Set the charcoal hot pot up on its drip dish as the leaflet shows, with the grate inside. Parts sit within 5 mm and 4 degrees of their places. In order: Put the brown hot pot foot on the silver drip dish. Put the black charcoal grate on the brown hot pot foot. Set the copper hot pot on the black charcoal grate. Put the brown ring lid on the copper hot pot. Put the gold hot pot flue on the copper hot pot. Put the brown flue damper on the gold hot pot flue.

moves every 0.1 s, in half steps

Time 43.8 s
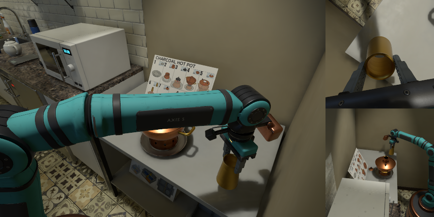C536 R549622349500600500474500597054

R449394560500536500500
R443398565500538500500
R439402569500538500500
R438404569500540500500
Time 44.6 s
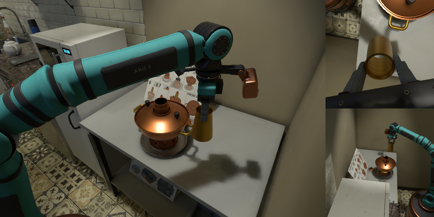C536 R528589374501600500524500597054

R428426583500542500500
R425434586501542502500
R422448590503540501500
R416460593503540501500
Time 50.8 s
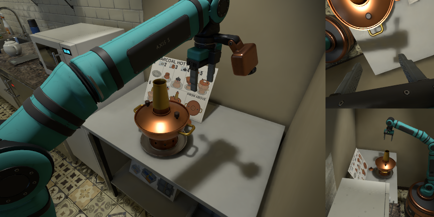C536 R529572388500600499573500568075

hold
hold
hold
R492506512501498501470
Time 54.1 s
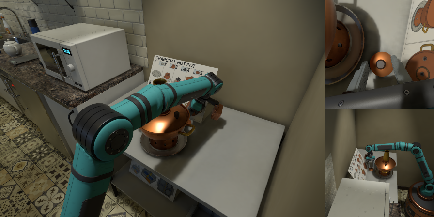C536 R522651445453587512524500597045

R499534496
R499516498500500500500
hold
hold
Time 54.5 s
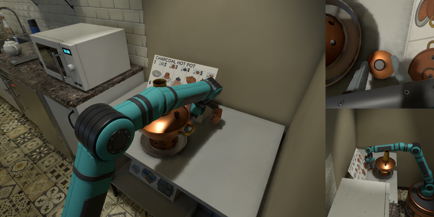C536 R522656445453587511524500597045

R499498498500500500460
R499498498500500500460
R499498498500500500461
hold
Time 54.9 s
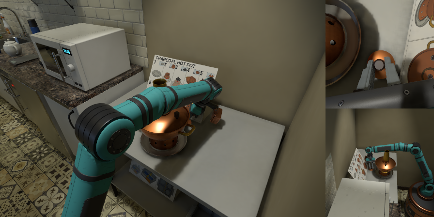C536 R522656445453587511524500597021

R499494498
R499478498
R501456497
R506422498500502500500
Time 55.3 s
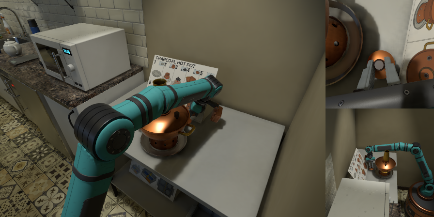C536 R522652445453587511524500597021

R511396496500506500500
R515376494500506500500
R516368492500508500500
R513366490500508500500
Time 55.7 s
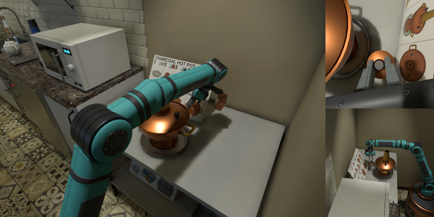C536 R525631444454588513528500596021

R508366488501508502500
R500366485501508502500
R492366482501508502500
R481368478500508500500
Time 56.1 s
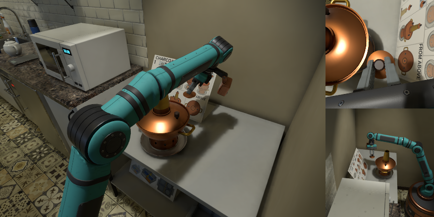C536 R525607442454587516533500594021

R470370475500508500500
R458376470500508500500
R449382463500510500500
R440390455501510502500
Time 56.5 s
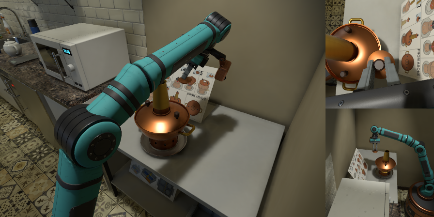C536 R519588438455588518538500593021

R429398446501508502500
R420414438501508502500
R412430431500506500500
R410452426500506500500
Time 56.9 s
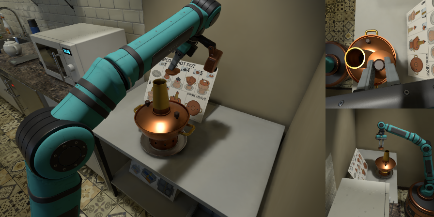C536 R503571426456587521543500590021

R413474427500506500500
R433498441
R456512459
R479514480499502498500
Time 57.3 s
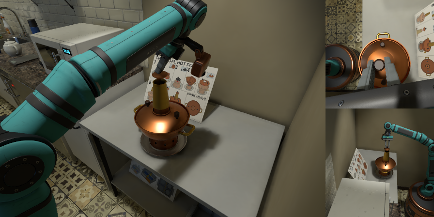C536 R492571416456587522545500589021

hold
hold
hold
hold
R499510498
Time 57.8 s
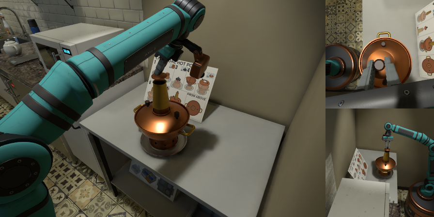C536 R492571416457588522546500589021

R499522498
R499526498
R501520497
R501514497
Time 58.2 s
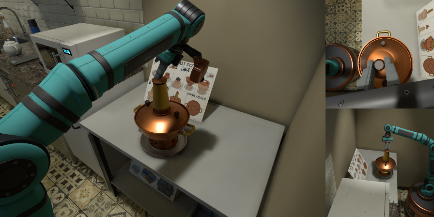C536 R492576416457588522546500589021

R501512497
hold
hold
R498500497500500500500
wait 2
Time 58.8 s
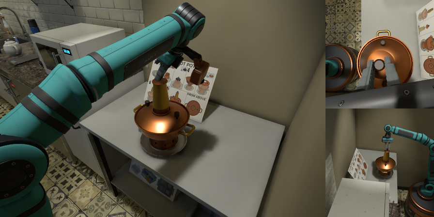C536 R492577416457587522546500589021

R499500498500500500525
hold
hold
hold
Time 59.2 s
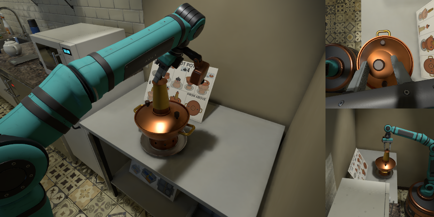C536 R492577416457587522546500589046

R498494497
R499480498
R497460499
R496438501495500493500
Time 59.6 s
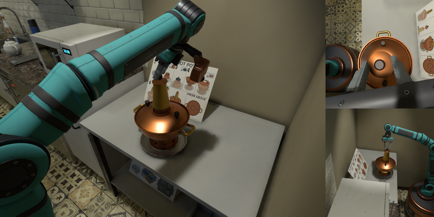C536 R492575416457587522546500589046

R491426501493500486500
R478430507488500475500
R464442515483500468530
R451456523481500464500
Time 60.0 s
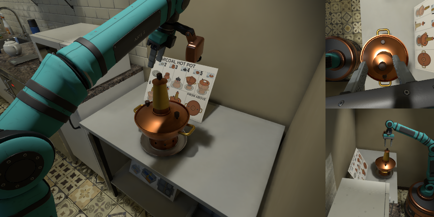C536 R488562418472595515546500589063

R443464527481498462500
R443472526481498462500
R444476524482500466500
R455488518487500473500
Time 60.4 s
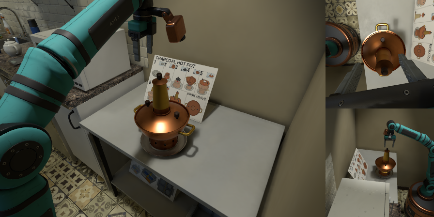C536 R478557423494600503546500589076

R468498513490500482500
R482504505495500491500
R494502501498500496500
hold
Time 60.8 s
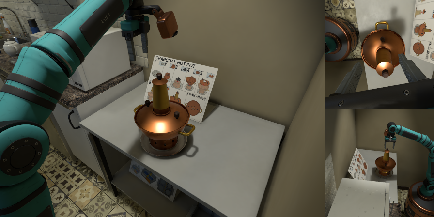C536 R475558425500600500546500589076

hold
hold
hold
hold
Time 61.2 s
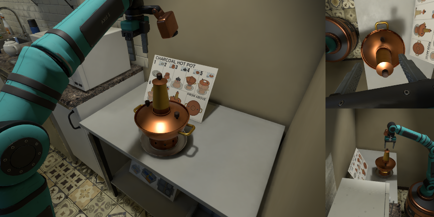C536 R475558425500600500546500589076

R500498496
hold
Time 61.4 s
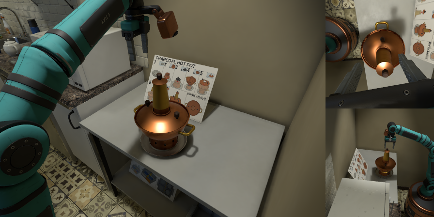C536 R475558425500600500546500589076

hold
R500496496
hold
hold
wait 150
done
